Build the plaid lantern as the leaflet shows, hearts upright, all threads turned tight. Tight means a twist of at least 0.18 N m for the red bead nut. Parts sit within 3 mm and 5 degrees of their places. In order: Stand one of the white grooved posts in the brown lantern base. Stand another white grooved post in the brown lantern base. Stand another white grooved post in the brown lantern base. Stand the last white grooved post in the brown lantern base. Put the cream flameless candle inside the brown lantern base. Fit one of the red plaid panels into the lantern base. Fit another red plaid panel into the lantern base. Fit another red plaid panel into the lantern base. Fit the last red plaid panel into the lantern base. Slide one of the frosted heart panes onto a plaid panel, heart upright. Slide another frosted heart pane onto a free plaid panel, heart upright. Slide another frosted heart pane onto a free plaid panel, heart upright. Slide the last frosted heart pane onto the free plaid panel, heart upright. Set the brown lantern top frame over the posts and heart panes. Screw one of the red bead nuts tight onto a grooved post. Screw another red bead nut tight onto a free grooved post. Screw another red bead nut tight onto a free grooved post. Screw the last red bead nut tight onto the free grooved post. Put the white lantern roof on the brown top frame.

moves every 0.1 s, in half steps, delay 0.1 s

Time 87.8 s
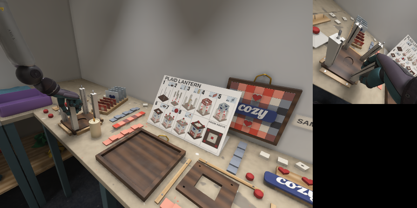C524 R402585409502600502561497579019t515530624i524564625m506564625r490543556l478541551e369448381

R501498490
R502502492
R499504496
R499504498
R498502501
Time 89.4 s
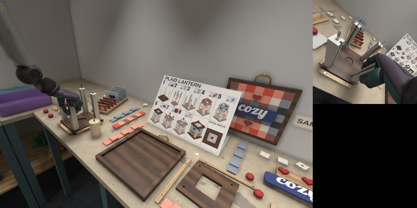C524 R402585409502600502562498578019t514529625i524563625m505563625r490543556l478541551e368449382

R501506494
hold
R501504494
hold
hold
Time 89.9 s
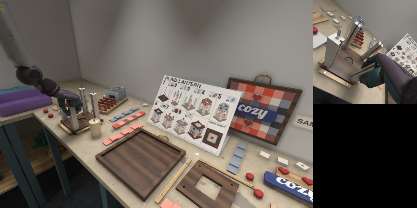C524 R402586409502600502562497578019t515529625i524563625m505563625r490543556l478541551e368449382

R499502496
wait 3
R499498496502498499500
R501492497502496499500
R505492497
R508496497
R509500499
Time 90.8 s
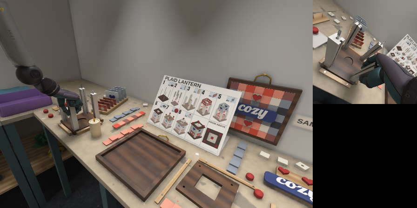C524 R402585409502600502561497579019t516530625i524564625m505563625r490543556l478541551e369448381

R506504498
R502504499
R500504500
R497504499
R496502498501498502500
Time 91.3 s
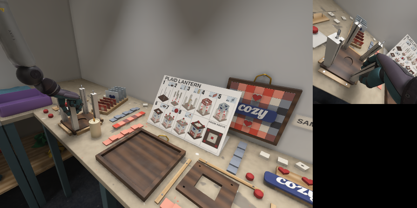C524 R403585409502600502561497579019t516529625i524563625m505563625r490543556l478541551e369449382

R494502499
R493502497
R493502497
R491502497
R489502498
